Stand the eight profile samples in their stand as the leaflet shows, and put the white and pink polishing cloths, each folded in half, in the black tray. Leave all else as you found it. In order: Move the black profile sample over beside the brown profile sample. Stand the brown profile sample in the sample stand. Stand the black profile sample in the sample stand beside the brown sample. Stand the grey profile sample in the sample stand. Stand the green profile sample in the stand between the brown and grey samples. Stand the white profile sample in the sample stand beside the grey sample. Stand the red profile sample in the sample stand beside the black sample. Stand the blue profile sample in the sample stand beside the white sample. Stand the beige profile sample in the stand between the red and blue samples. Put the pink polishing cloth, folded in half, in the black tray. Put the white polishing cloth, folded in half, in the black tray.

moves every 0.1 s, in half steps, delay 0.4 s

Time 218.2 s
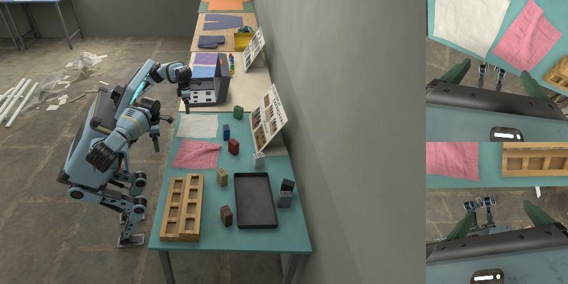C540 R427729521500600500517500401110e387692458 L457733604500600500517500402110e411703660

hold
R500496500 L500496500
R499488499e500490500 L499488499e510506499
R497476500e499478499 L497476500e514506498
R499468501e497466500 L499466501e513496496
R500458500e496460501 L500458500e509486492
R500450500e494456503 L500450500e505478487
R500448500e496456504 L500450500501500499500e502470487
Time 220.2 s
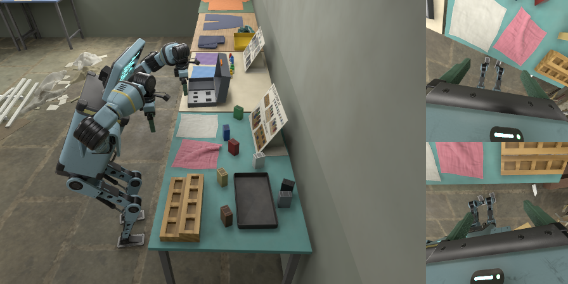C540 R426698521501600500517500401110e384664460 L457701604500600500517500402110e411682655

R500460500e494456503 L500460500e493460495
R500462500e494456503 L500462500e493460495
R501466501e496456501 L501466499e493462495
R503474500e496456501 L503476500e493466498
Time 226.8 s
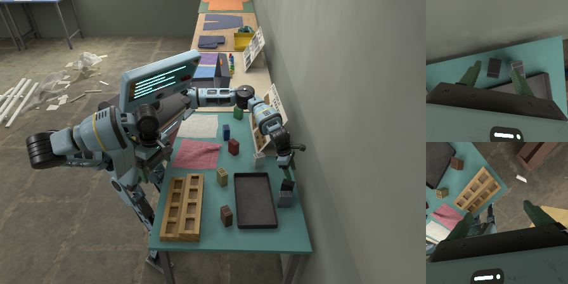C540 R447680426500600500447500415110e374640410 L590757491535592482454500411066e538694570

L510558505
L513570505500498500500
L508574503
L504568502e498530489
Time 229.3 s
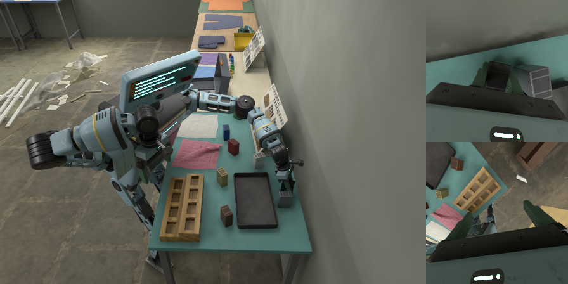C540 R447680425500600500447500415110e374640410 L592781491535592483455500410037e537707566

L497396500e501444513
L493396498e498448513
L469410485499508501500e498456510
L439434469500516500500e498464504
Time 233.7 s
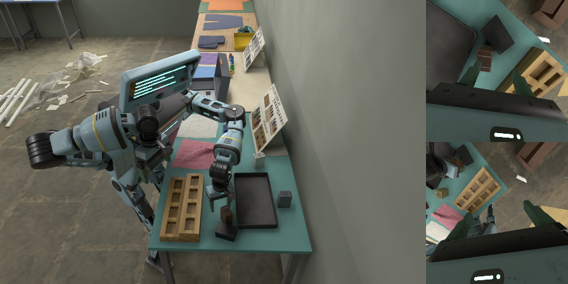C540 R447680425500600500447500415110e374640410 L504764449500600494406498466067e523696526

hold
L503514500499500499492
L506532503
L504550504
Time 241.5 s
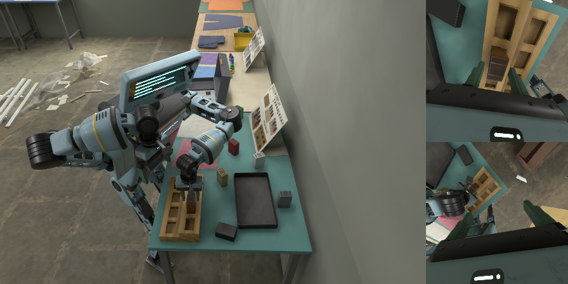C540 R447680425500600500447500415110e374640410 L469758459499600499400499505053e517693519

L583508510498466491500e524494535
L587512512496464493500e525498539
L590512512496464493500
L590514512496464490500
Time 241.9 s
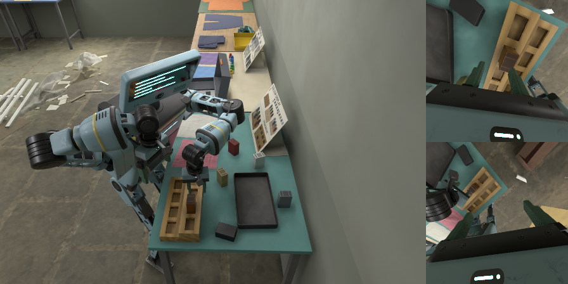C540 R447680425500600500447500415110e374640410 L477749460501600498400501494053e520686525

L590516512498464491500
L589514511498466491504
L590514512496466490500
L589514513495464491504e512500525
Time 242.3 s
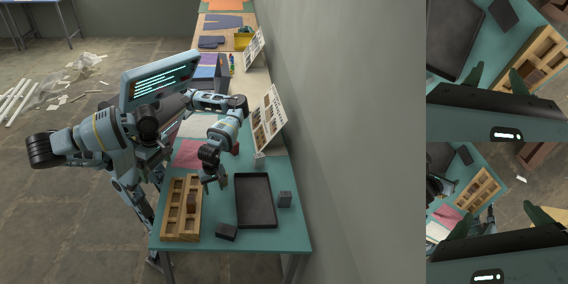C540 R447680425500600500447500415110e374640410 L498751463509600497407507465056e526685533

L589514513495464491500
L590512512495466491500
L589514511492466491500
L589514511489466491500
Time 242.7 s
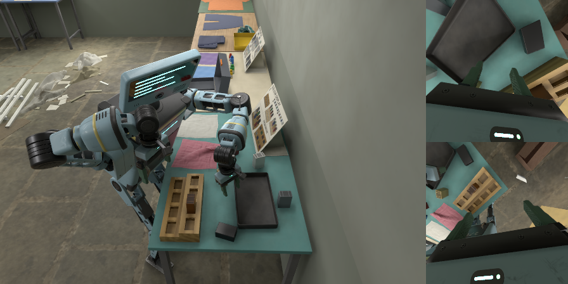C540 R447680425500600500447500415110e374640410 L518755465516599498420512441060e529687539

L587514512489466491503
L589512513489466491500e507508513
L590512512489466491500e505510509
L590512512489466491500e504514504
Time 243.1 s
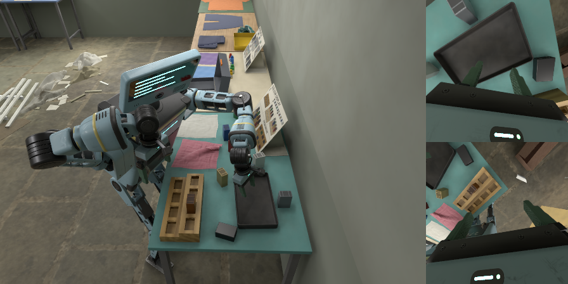C540 R447680425500600500447500415110e374640410 L537758468523597498439512422060e532689544

L589514513489466491500e501514501
L587512512489468491503
L587512512490468490500
L582514512492468491500
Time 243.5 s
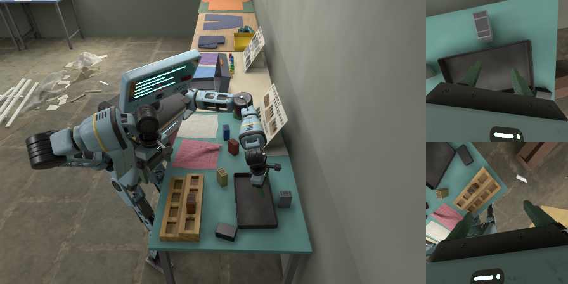C540 R447680425500600500447500415110e374640410 L557761470530595497463508408063e533691547

L565510508493476493500
L542506504493484495500
L521502502497492497500
hold
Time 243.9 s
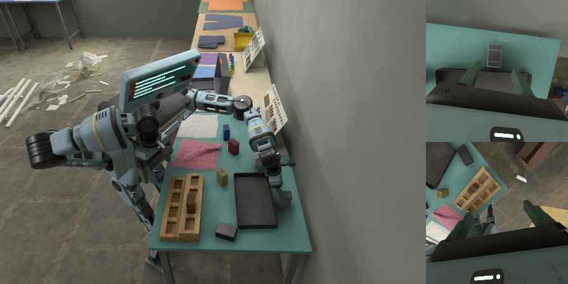C540 R447680425500600500447500415110e374640410 L577764473536593498487503401066e533695547

L500500500500500500500
hold
hold
hold
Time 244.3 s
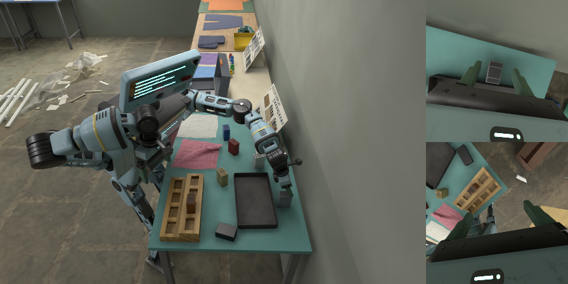C540 R447680425500600500447500415110e374640410 L585765474539592499498500400066e532699544

R500500500503502497500
R500502500507504496500
R500502500510506493500e485508498
R501502501513508491500
R503500503516510488500e475512496
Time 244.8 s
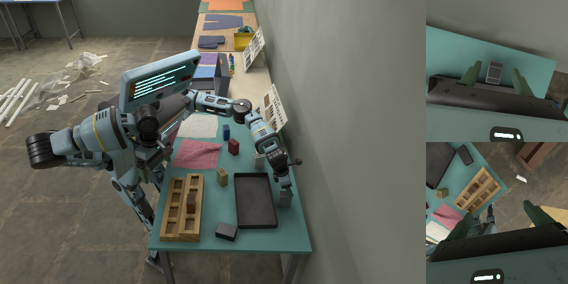C540 R447680425500600500447500415110e374640410 L585765474539592499498500400066e532699544

R504500502520512487500e472514496
R504500502523512484500e468520494
R507498502528514480500e464526490
R510494502532518479500e462528489
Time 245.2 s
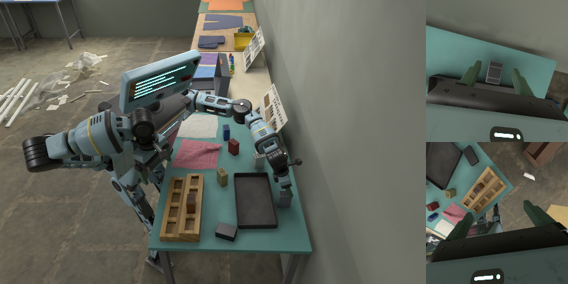C540 R448681426506599509443511418110e371642409 L585765474539592499498500400066e532699544

R513490502535520476500e462534489
R514488501538520476500e462540489
R517482498541520473500e461546487
R520476495545522472500e462550486
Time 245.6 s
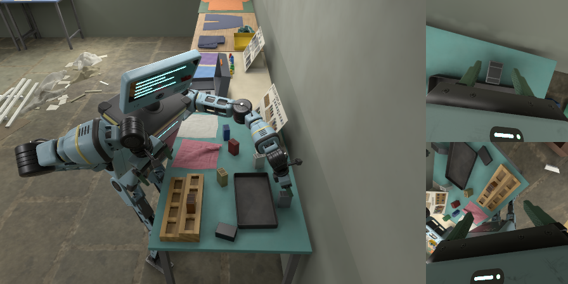C540 R449680426521594526438533429110e364646407 L585765474539592499498500400066e532699544

R522472491549524471500e464556484
R523468487555524471500e467562482
R526464481556524472500e474564481
R528462474559526473500e480568481
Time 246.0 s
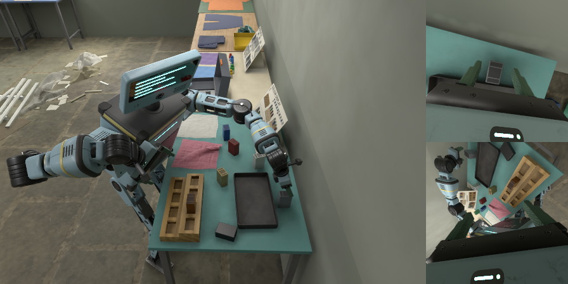C540 R452677426543577547438563453110e356654405 L585765474539592499498500400066e532699544

R528462469563526474500e487574480
R530464462566524477500e494576479 L500500500
R533470456567522481500e504576478
R539476453570520484500e514576476
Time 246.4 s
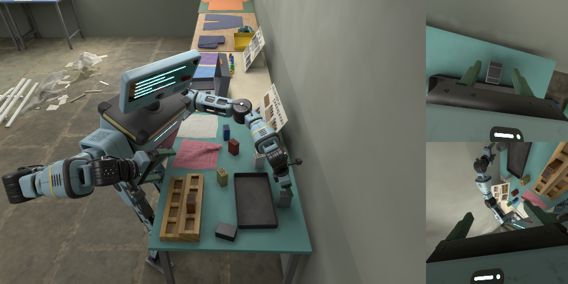C540 R458670423566542562450586496110e349667401 L585765474539592499498500400066e532699544

R544486454571518489500e522572477
R550500454571514494500
R558512457569512501500e542566475
R568526464568510508500e550560478
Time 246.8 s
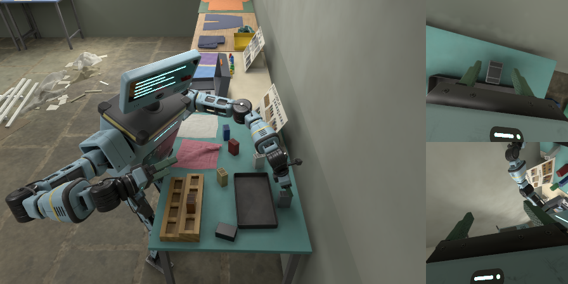C540 R465663415580499559467582547110e347684396 L585765474539592499498500400066e532699544

R574536480565508514500e557550480
R582552492563506521500e562544481
R585564506557502526500e567538484
R587574520550502530500
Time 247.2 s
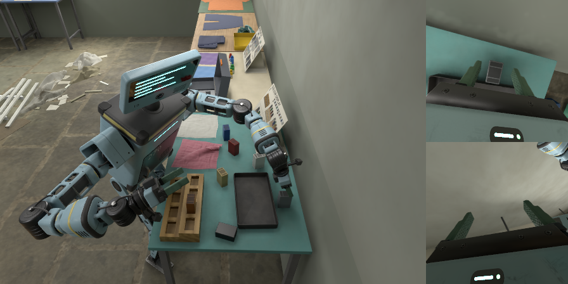C540 R477663406585469542475545585110e354699391 L585765474539592499498500400066e532699544

R585582533544502536500
R580590548538500541500e571506489
R571594559531498545500e571500491
R561600566524498546500e568496494
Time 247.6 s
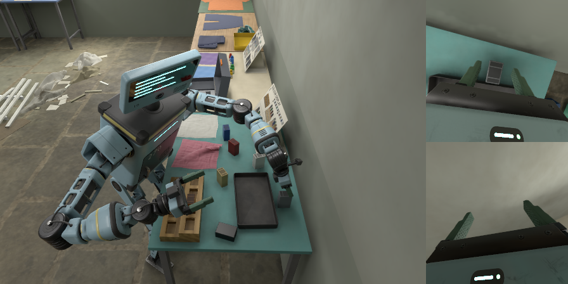C540 R493672406591468527473504596110e368710387 L585765474539592499498500400066e532699544

R550598568518498546500e568488497
R537602569512500549500e568482500
R526602566507502548500e565476503
R513598561502502547500e561472504
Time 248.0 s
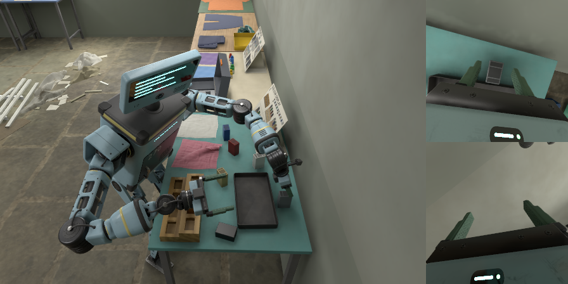C540 R513694418598494521478465591110e384712385 L585765474539592499498500400066e532699544

R502596552497502547500e556472505
R493594542493504545500e556468508
R483584532488504543500e549464509
R477576522486506540500e545466510
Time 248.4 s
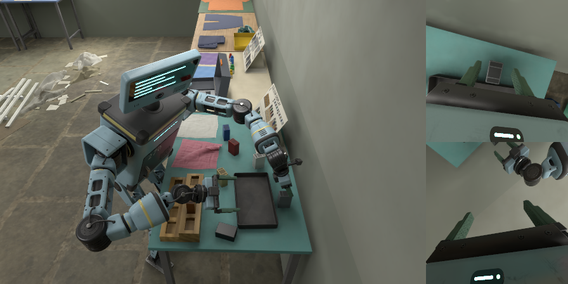C540 R521716433594527521493453588110e398709385 L585765474539592499498500400066e532699544

R473568512484506536500e541466512
R470564503483508535500e538466511
R469554496482508530500e533466513
R469544490482508528500e531470513
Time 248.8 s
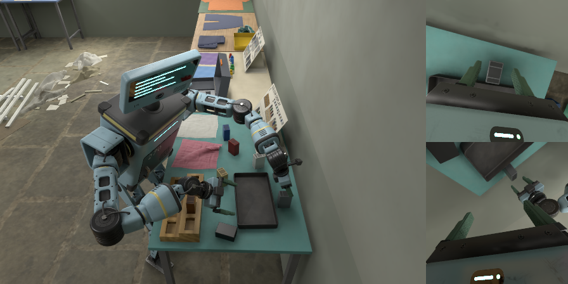C540 R519734441582554517509458590110e410703386 L585765474539592499498500400066e532699544

R468536486482508525500e524472511
R471530483484506521500e522476512
R475520485485506516500e517476509
R475522485488506517500e512482508
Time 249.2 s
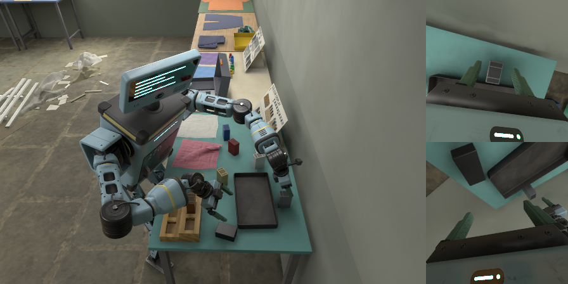C540 R512749442565576503524476594110e418696389 L585765474539592499498500400066e532699544

R482512487490504512500e514484509
R486508488491504508500e508486506
R489510491493504507500
hold
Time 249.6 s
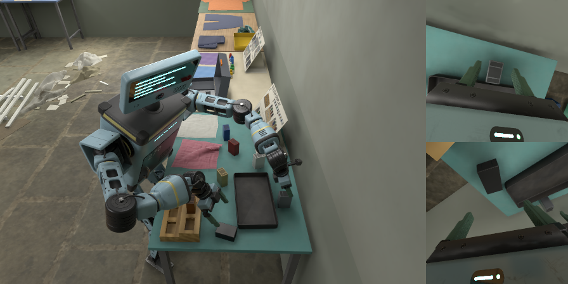C540 R507755439554584491531491595110e423690391 L584765474539592499498500400066e532699544

R497506500
hold
hold
hold
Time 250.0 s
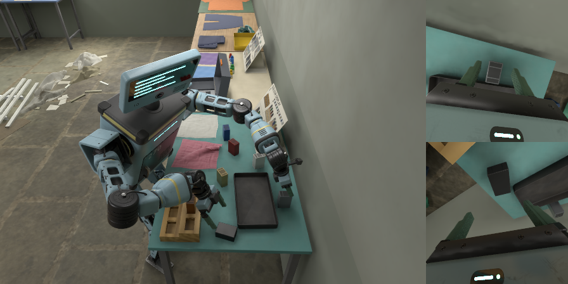C540 R504757437547586483534500594110e425687392 L585764474539592499498500400066e532698544

R504514504500498500494
R510532507500498500480
R517556509501496499500
R521574511501496499490
R522580509501496499500
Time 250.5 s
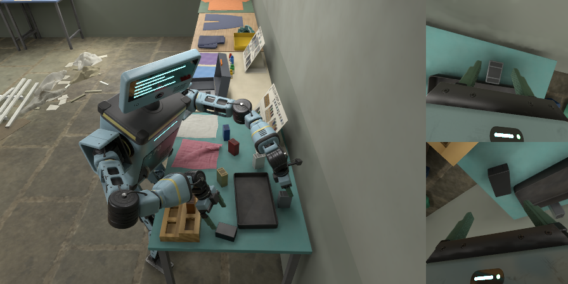C540 R503758437547587483534500594110e425687392 L585765474539592499498500400066e532699544

R522574504501496499500
R521566499
R517556495
R512544495e514520509
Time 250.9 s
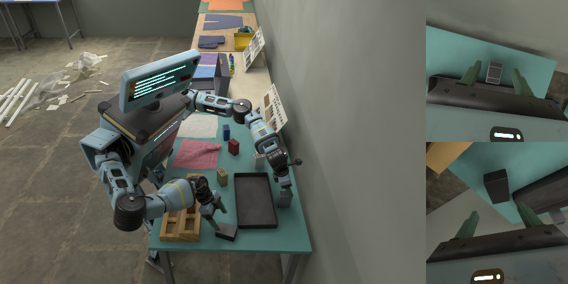C540 R507769439548587485532499595083e429694394 L585765474539592499498500400066e532699544

R506532497
R503516500
hold
hold
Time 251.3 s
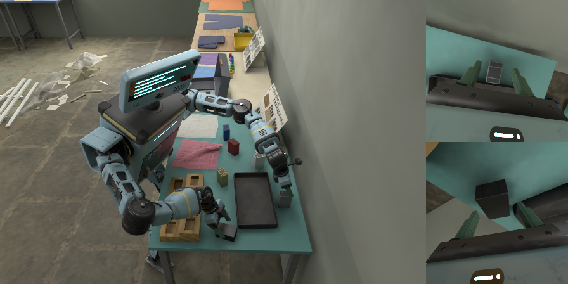C540 R511784439548587486530498595083e433704396 L585765474539592499498500400066e532699544

R500500500500500500460
R500500500500500500460
R500500500500500500460
R500500500500500500460
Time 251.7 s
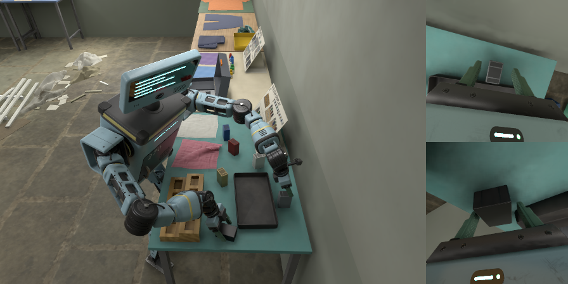C540 R512788439548586486530498595083e435706397 L585765474539592499498500400066e532699544

R500500500500500500490
R500500500500500500490
R500500500500500500490
hold
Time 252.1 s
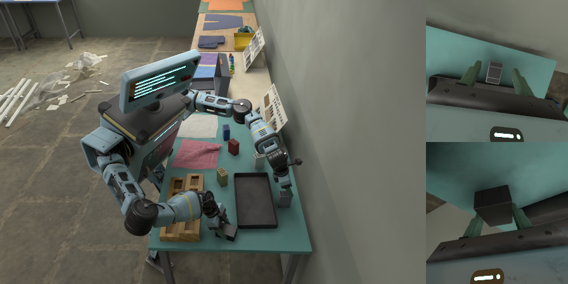C540 R512788439548586487530498595059e435706397 L585765474539592499498500400066e532699544

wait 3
R499482501501500507500
R496462501502498514500
R494438503505496523500
R487426504506496530500
R480430505507496531500
R474446505509496533500
R472460502509494536500
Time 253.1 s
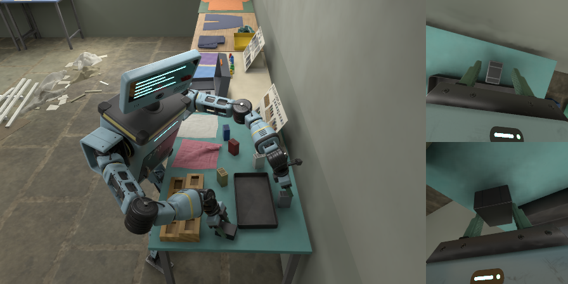C540 R512784439544589487530499595058e435702397 L585765474539592499498500400066e532699544

R470466503507494537500
R466470504507494537500e516480515
R466470504507494537500
R462472503508494539500
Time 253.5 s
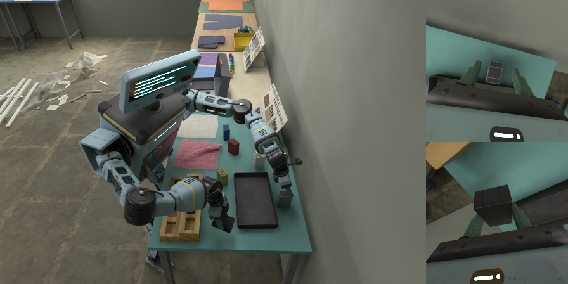C540 R508771439523597492527501596058e436691398 L585765474539592499498500400066e532699544

R462474503508494539500
R460476501507494537500
R459480503507494537500
R457482501506496538500
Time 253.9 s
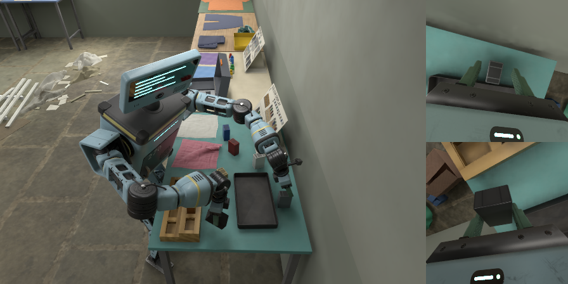C540 R501764439495600497521504598058e439687401 L585765474539592499498500400066e532699544

R459484500506496538500e521504516
R459486500507494537500e519506515
R458488498508494539500e518512513
R456492500508494539500
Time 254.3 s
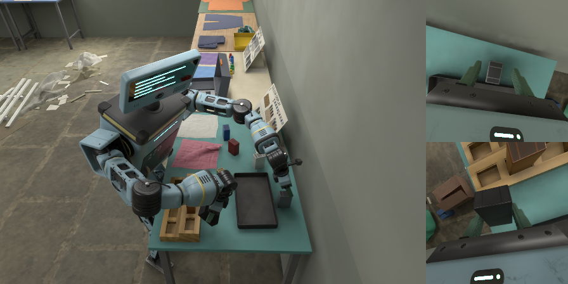C540 R492759440467595501515504599058e442688403 L585765474539592499498500400066e532699544

R456496500507494537500
R456498500507494537500e512518510
R459498500507494537500e515514513
R463500499506496533500e515508513
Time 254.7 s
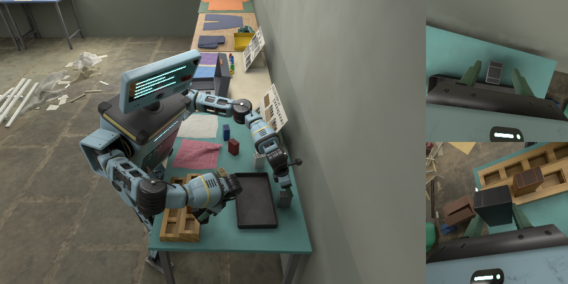C540 R482756439441581504510503599058e446689406 L585765474539592499498500400066e532699544

R469502499505496528500e515498516
R483498499e512492513
R494498500500500506500e505496506
R500500500
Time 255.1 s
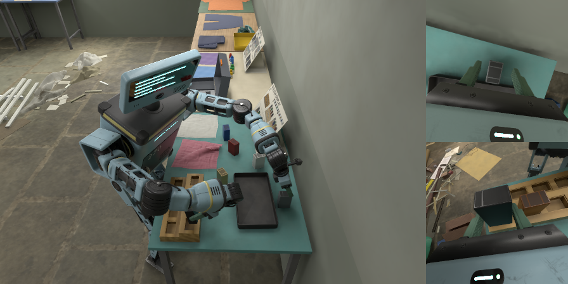C540 R472756439421561504505500600058e449693408 L585765474539592499498500400066e532699544

R500502500500500500500
hold
R504510502
R508522503499498499500
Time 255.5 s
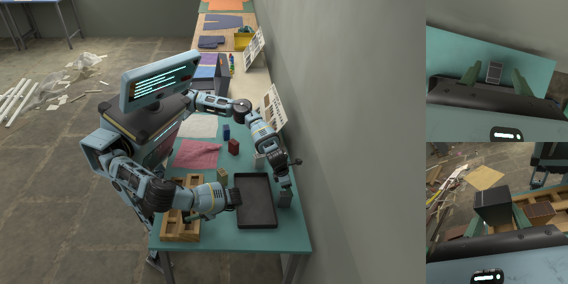C540 R468756439414550503503499600058e451693411 L585765474539592499498500400066e532699544

R507530502
R504532502499498499500
R504530502e510516510
R501526501e504510507
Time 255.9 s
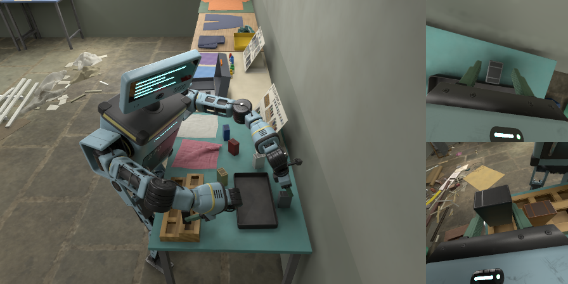C540 R468757439413550503503499600058e451694411 L585765474539592499498500400066e532699544

R500514500e503506503
hold
hold
hold
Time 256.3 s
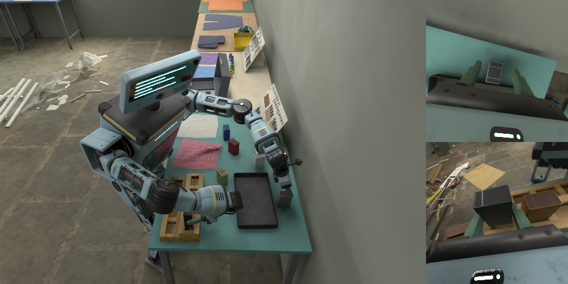C540 R470764440414550502502500600058e453698413 L585765474539592499498500400066e532699544

R500502500
R499504501
R499508501
R500510500
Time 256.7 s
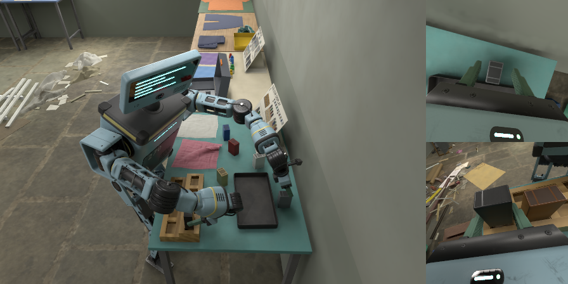C540 R470765440414551502502500600058e453699413 L585765474539592499498500400066e532699544

R500510500
R500510500
R500512500
R500512500
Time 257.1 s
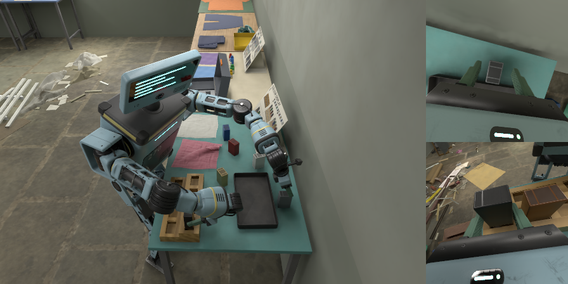C540 R469766440414551502502500600058e453699413 L585765474539592499498500400066e532699544

R500510500
R500510500
R500512500
R500512500
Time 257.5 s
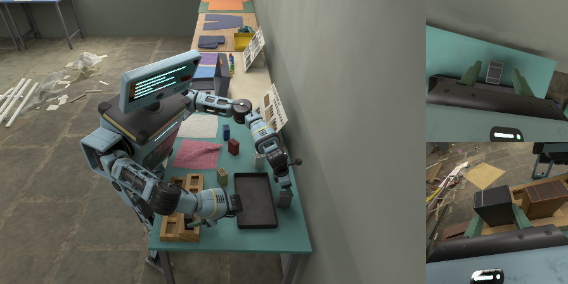C540 R469769440414551502502499600058e454701414 L585765474539592499498500400066e532699544

hold
R500502500
hold
hold
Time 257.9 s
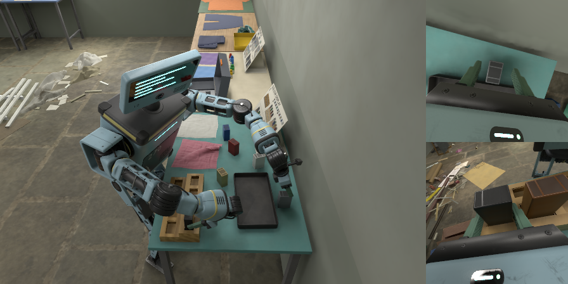C540 R469771440414551502502499600058e454703414 L585765474539592499498500400066e532699544

R500500500
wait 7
R500500500500500500511
hold
hold
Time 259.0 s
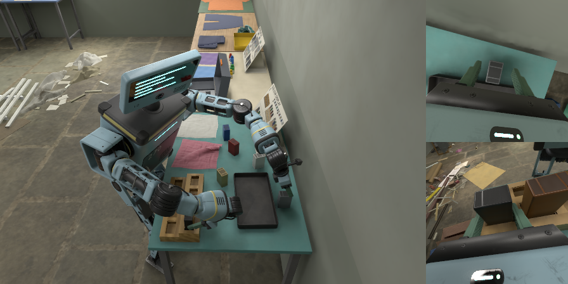C540 R469772440414551502502499600058e454704414 L585765474539592499498500400066e532699544

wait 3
R506486500 L500516500500500500493
R514468501 L499534501
R524446500 L499554501
R528430501500502500500 L500562500
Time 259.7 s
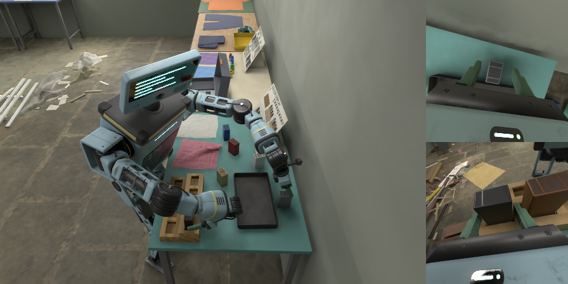C540 R469772440414551502502499600069e454704414 L585765474539592499498500400066e532699544

R524426502494514500500 L499556499
R515428505487526501500 L500538500500498500460
R507434505481536504500 L500520500500500500460
R503440503477544502497 L500506500500500500460
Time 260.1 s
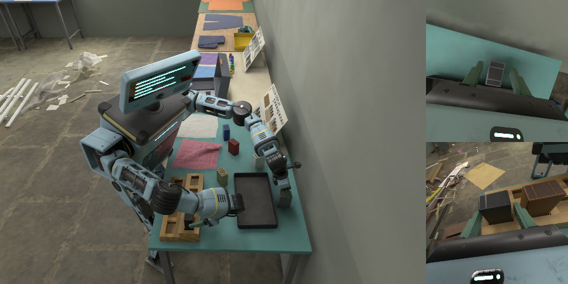C540 R472765440414551502502499600069e455700415 L584772474539592499498500400059e532703543

R496452496474548502500e459476459 L500502500500500500490
R491462484474550502500e451484450 L500502500500500500490
R483476470476550503500e444492445 L500502500500500500490
R480484461476550503500e436492445
